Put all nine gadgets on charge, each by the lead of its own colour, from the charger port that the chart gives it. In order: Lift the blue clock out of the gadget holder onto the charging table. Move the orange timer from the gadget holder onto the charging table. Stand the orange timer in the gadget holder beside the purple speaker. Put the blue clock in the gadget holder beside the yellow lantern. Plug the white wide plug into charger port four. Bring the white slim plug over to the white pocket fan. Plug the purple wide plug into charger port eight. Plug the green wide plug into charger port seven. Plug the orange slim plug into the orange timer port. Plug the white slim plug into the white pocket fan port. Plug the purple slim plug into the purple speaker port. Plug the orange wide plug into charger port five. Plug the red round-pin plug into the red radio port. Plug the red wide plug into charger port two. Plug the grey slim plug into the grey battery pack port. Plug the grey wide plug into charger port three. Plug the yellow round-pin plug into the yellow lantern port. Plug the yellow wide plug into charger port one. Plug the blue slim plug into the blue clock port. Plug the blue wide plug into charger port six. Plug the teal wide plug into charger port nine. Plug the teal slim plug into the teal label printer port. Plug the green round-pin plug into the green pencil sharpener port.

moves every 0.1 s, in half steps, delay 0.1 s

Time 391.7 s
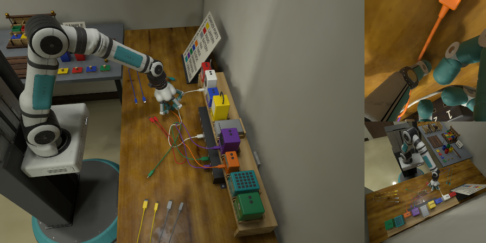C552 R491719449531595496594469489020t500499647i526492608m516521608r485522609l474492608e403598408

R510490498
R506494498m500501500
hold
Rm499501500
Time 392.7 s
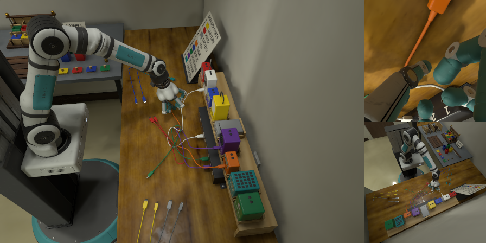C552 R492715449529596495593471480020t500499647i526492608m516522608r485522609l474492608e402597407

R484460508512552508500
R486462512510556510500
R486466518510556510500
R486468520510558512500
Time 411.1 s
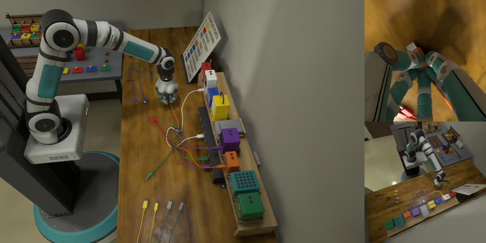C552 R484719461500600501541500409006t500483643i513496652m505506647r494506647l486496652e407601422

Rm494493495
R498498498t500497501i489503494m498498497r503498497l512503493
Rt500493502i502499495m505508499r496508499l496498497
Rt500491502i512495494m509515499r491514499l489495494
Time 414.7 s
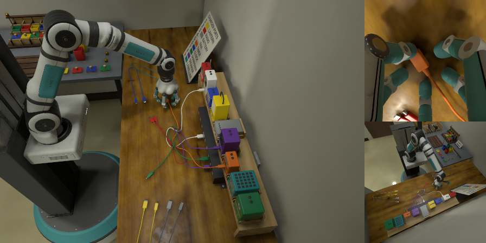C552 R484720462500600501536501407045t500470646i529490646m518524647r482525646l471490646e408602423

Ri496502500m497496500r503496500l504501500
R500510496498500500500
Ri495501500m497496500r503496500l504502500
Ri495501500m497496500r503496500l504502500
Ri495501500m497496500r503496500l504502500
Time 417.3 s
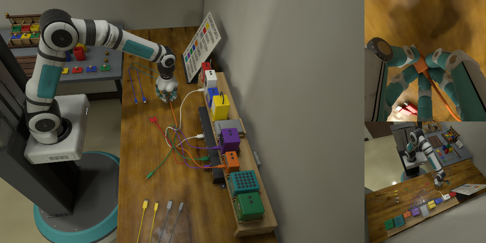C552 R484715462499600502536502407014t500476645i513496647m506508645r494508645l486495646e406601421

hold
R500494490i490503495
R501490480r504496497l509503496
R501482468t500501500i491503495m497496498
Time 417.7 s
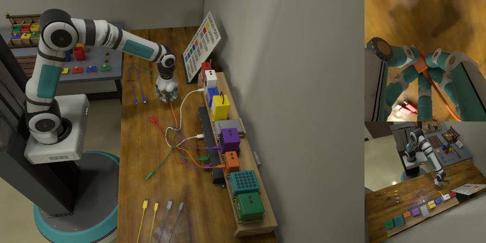C552 R484715460499600502536502407014t500476645i513496647m506508645r494508645l486495647e406600420

R501474460r503496498
R501468454
R499468454
R497472464
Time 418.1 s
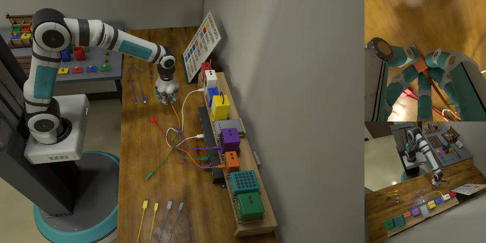C552 R485708450499600502536503407014t500475645i513496647m506508646r493508646l485495647e402597416

R497478474
R498488486
Ri491503496
hold
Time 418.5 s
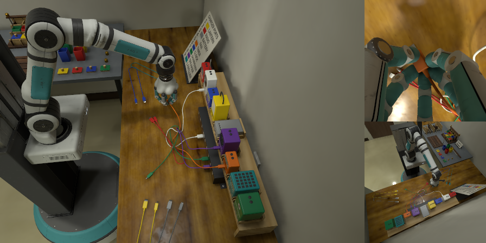C552 R484706448499600502536502407014t500475645i513496647m506508646r494508646l485495647e400596414

hold
hold
Rl509503496
Ri492502496m497497498r503497498l507502497
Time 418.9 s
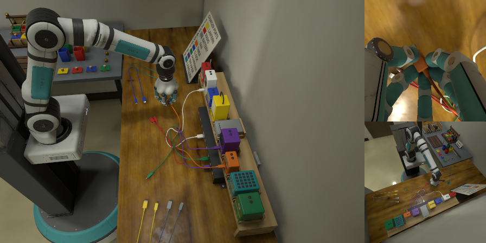C552 R484706448499600502536502407014t500476645i513496648m506508646r494508646l485495647e400596414

R498496498t500500501i493502496m498498499r502498499
Ri494502496r502499499l506502497
R498496498t500499500i494502497m498499499
R500496498m498498499r502498499
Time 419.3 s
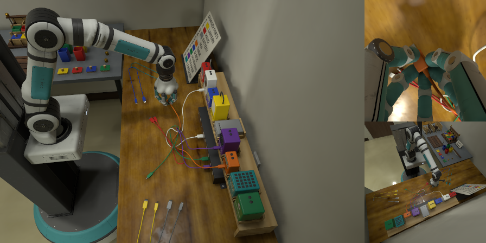C552 R484706448499600502536502407014t500476646i514496648m506508646r493508646l485495648e400596414

Rl506502497
Rt500500501r502499500l505502498
R498498498m499499499
Ri494502497
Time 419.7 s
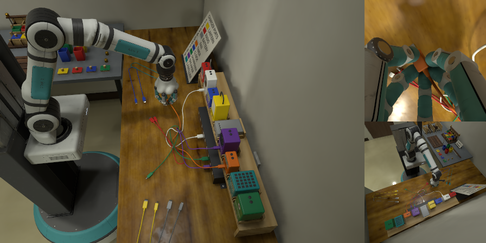C552 R485705448499600502536502407015t500475646i514496648m506508646r493509647l485496648e400596414

hold
Rt500501500i492503497m497497499r503497498l508502497
Rt500504498i487504494m494493496r505493495l512503494
R498496498t500506497i485505492m493490494r507490493l515504492
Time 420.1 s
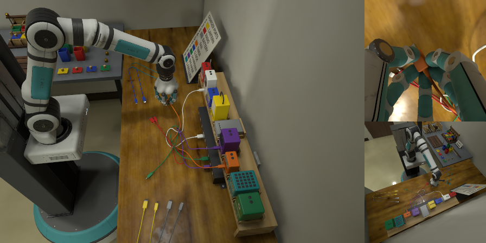C552 R485705448499600502536502407013t500476646i513496648m506508647r494508647l485496648e400596414

Rt500506497i484505491m493490493
R498496498l515505492
hold
hold
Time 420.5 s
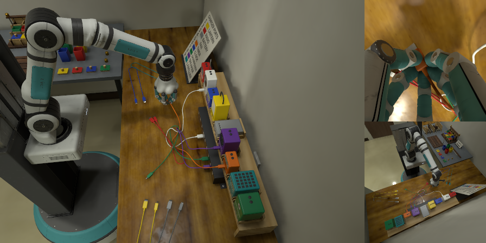C552 R484705448499600502536502407008t500480644i513495648m505506646r494506646l486495648e400596414

hold
R498492482504510498500t500503499i484506491m493491494r508491494l516506491
R499486466510522494500i483506490m492491493r508491493l517506490
R497482452514532492500
R493484444516542490500t500503499
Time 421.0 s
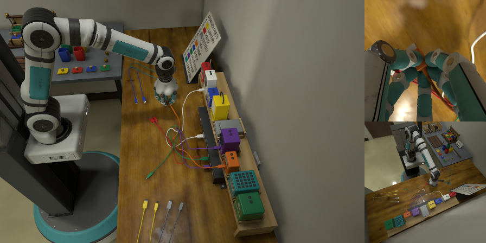C552 R485703443502600507526506404007t500481644i513495649m505505646r494506646l486495648e395594410

R491488444516546488500
R491490446518546488500
R489492450518546490500
R489494452516548490500
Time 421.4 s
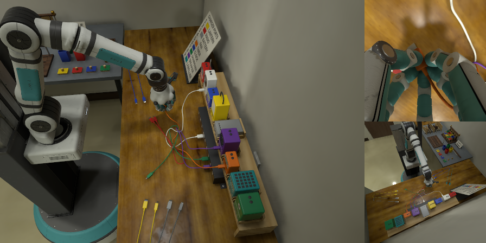C552 R483701431516597519489520403007t500481644i513495649m506505646r494506646l486495648e385591405

R489496454516548490500
R489496454516546490500
R487496456516546490500
R487496456516546490500
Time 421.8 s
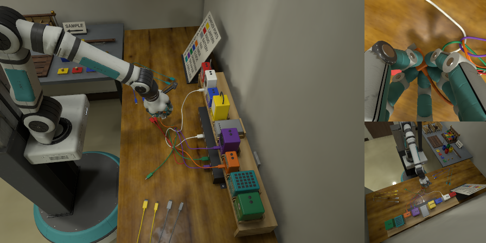C552 R482700422528593522461532414007t500481644i513495649m506505646r494506646l486495648e375590402

R489496456516546490500
R491498456516548488500
R491498454514548488500
R489498452514546490500
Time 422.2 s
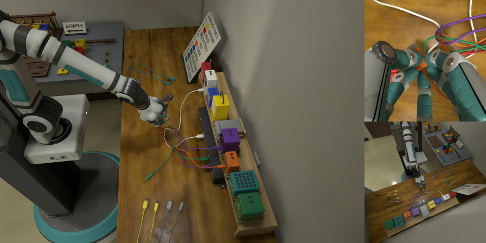C552 R480700411545587520435548441007t500481644i513495649m506505646r494506646l486495648e367589402

R491500450514546490500
R497502448514548490500
R509508444516548492500
R521516445514546494500
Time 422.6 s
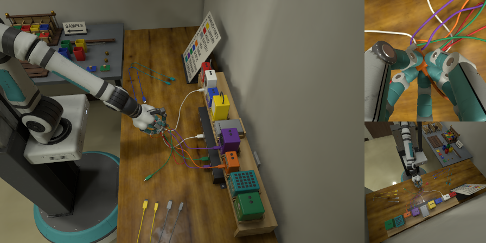C552 R480700400557582512423558473007t500481644i513495649m506505646r494506646l486495648e363589402

R531522455508532496500
R533522471504516498500
R520514485502506500500
R506504494500502500500
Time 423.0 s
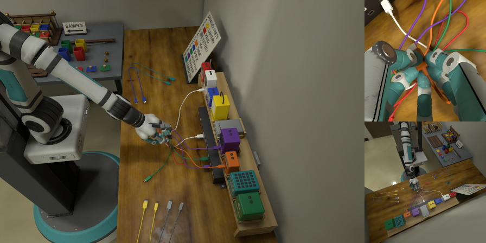C552 R486704393559580507420559489007t500481644i513495649m506505646r494506646l486495648e372589401

hold
hold
hold
hold
R524504503
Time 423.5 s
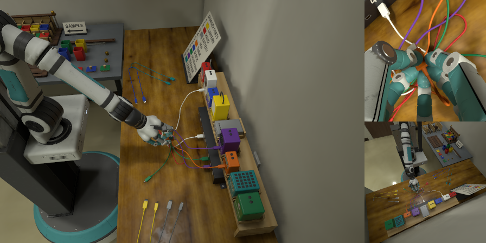C552 R486704393559580506420560489007t500481644i513495649m506505646r494506646l486495648e372589401

R550508505500502500500
R560512508
R556512507
R556512507
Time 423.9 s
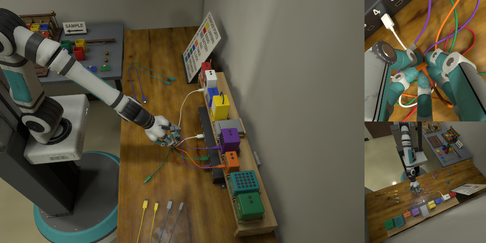C552 R497707394559581506420559490007t500481644i513495649m506505646r494506646l486495648e384591400

R552510505500502498500
R532504503m492491493
hold
hold
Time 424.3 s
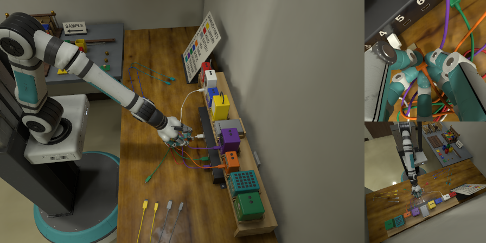C552 R506709395559580505420559490007t500481644i513495649m506505646r494506646l486495648e391592399

hold
hold
hold
R512508500502500502500
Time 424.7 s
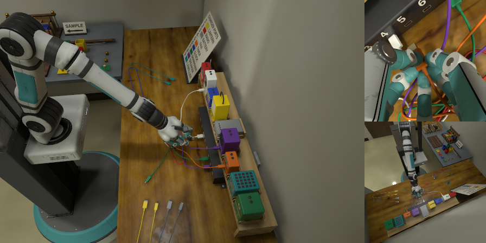C552 R505709395560580505420560490007t500481644i513495649m506505646r494506646l486495648e391592399

R524518501
R528524501500500502500
R528522503500500502500
R528520503500500502500
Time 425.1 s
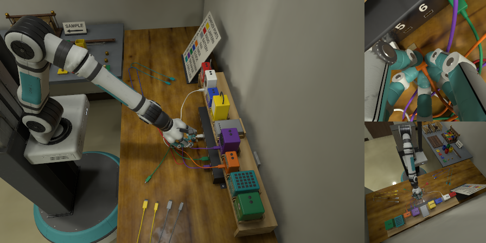C552 R512714396558582506419558491007t500481644i513495649m506505646r494506646l486495648e399595399

R526518501500500502500
R514510500
hold
R498498498500500500500
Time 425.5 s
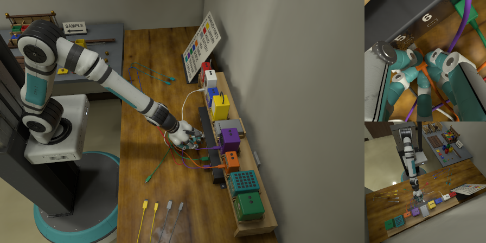C552 R515716396557582505418557491007t500481644i513495649m506505646r494506646l486495648e403597399

hold
hold
R508500500500498502500
R514502502500498504500
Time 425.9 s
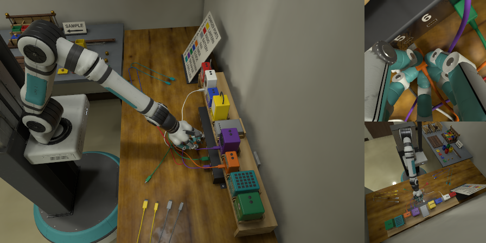C552 R516716396556583506418556490007t500481644i513495649m506505646r494506646l486495648e404597399

R512506502
R504506502
R500504502
R500504502
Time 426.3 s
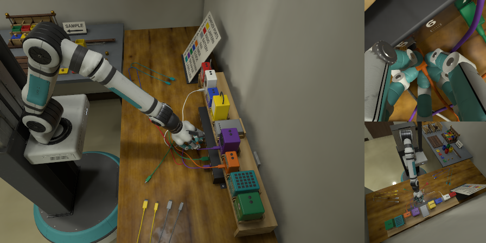C552 R517718396555583506417556490007t500481644i513495649m505505646r494506646l486495648e406598399

R500504502
R500506502
R500508502
hold
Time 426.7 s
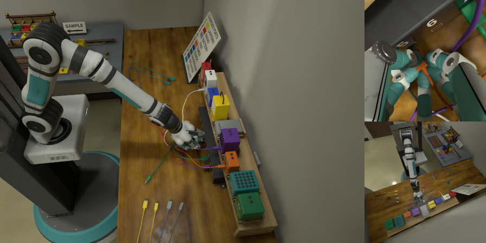C552 R517718397556583506418556490007t500482643i513495649m505505646r494506646l486496648e407598399

R502506502t500501500i484506491m493493494r507492494l516505492
R504504500500498502500t500499501i487505493m495495496r505495496l513504494
R506504500
R506502500t500501500i485505492m493493495r506493495l514504492
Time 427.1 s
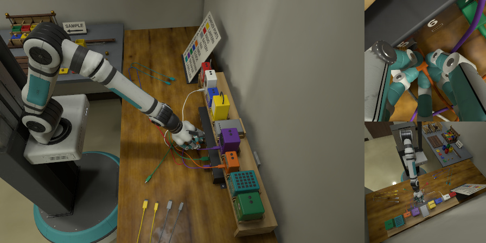C552 R518718397555583506418556489008t500481644i513496649m506506646r494507646l486496649e407599399

Ri484505491m493491494r507491494l516505491
R504502500t500503499i483505490m492490493r508490493l517505490
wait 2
R506502500t500505498i479506487m490487490r510487490l520506488
R510502500t500506498i478506486m489486489r511486489l521506487
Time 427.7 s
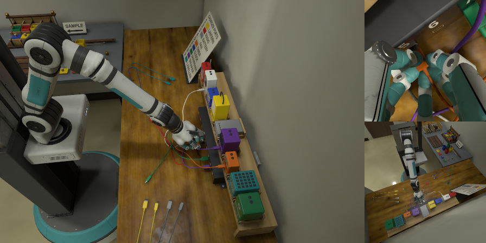C552 R518718397555583506418556489008t500482644i513497649m506507646r495507646l486496649e407599399

R512502500
R512502502t500506497i478506486l522506487
R512502502
R516500502
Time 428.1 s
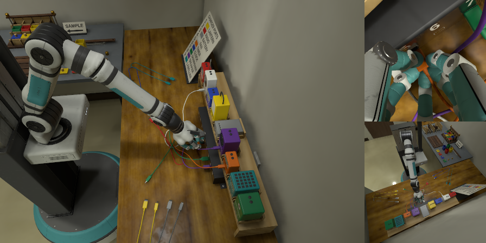C552 R519718397555583506417555489008t500482644i513497649m505507647r495507646l486497648e408599399

R518500502
R516500502
R512500500
hold
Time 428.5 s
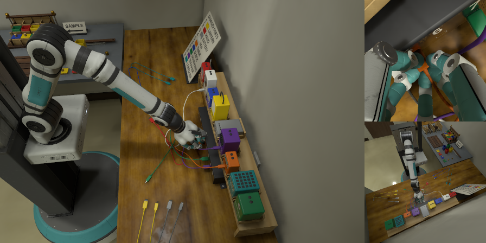C552 R520718397555583506417555489007t500484643i513498649m506507647r495508647l486498649e409600399

hold
R506500500
R500500500
R496500500
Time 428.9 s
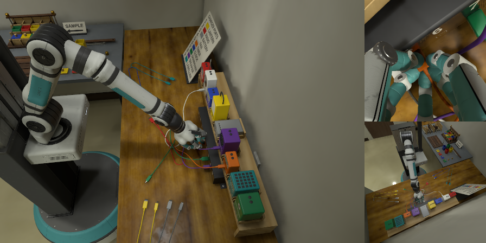C552 R520718397555583506417555489007t500483643i513497649m506506646r495507646l486497649e408599399

R496500500
R496500500
R496500498
R496500498
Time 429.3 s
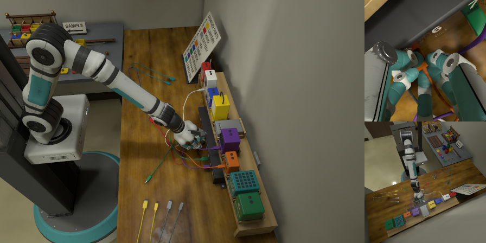C552 R519718397555583506418556489006t500482643i513496649m506505646r495506646l486496649e408599399

hold
hold
R500500500
R502500500
Rt500503499i485505490m493493493r506493493l515505490
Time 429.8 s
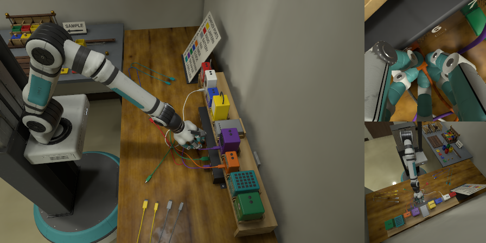C552 R519718397555583506418556489006t500482643i513496649m506505646r495505646l486496649e408599399

Rt500499501i498501495m501504498r498504498l502501495
Rt500496503i507498498m507512501r493511501l494498498
Ri508497498m508512501r492512501l493497498
Rt500495504i508496500m507510502r493511502l493497500
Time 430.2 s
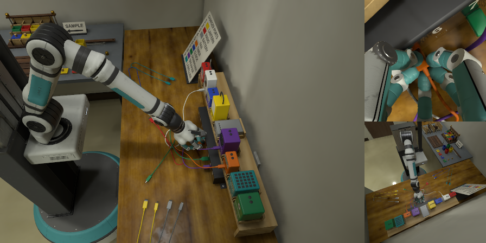C552 R520718397555583506418556489019t500480645i517495646m510514646r490513645l483495646e408599399

Ri504498500m505507501r494509501l496498500
Rt500497502m504505501
Rt500496500i501500500m504505500r495506501l498499500
R500496500t500496500i502500500m504504501l498500500
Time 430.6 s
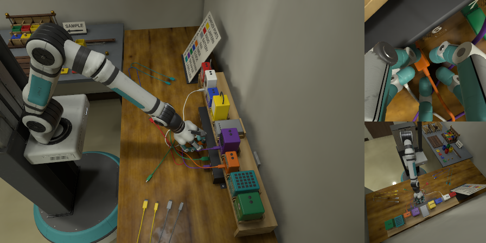C552 R520718397555583506417555489032t500477647i521493646m513520645r486521646l479493646e408599399

R500492500t500495500m504504501
R496482498t500495501m504504502r496504502l498500501
R490474498t500493501i503499500m505504501r496504501l497499500
R484462498t500493501m504503501l497499500
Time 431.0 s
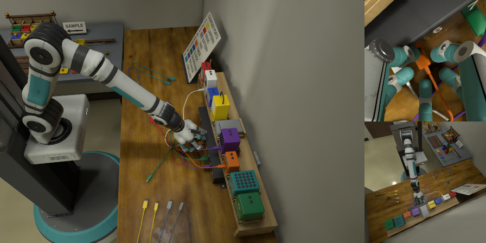C552 R519715397555583506417555489041t500473647i523493646m517524647r482524647l477493647e406598399

R482458496t500497500m501500500r499500500
R486470496t500501500m498498500r502497500
Rt500503499r503497499
hold
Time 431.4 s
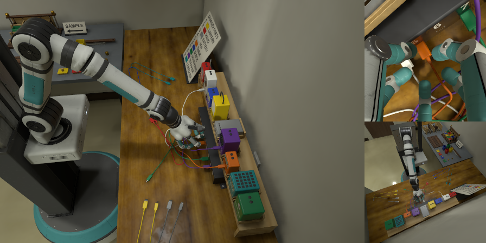C552 R516709397555583506417555489041t500472647i525492646m517523647r483523647l475492646e400596399

Rt500502500m499499500
R498494500
R496474500500500496500r500499500
R488452498
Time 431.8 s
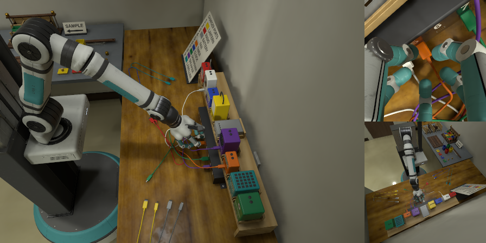C552 R516707397556583506418556489039t500473647i525492646m516522647r484522646l475492646e399595399

R456442493
R426444490
R424458490500500502500
R440476492500500504500
